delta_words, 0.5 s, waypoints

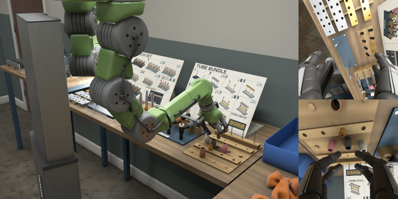R 288 595 1176, 37 88 31, -64 0 77, 33, tips 19 -24 147, 18 25 147, -18 24 147, -18 -24 147. L -257 460 1661, 0 100 0, 92 0 40, 126, tips 18 74 147, 18 -74 147, -18 -74 147, -18 74 147. Base. Camera 1529, 0 35 93, 100 0 0

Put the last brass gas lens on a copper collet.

R right 1 down 39 away 1 open 1t500500500i500500500m500500500r500500500 L right 0 B500500500
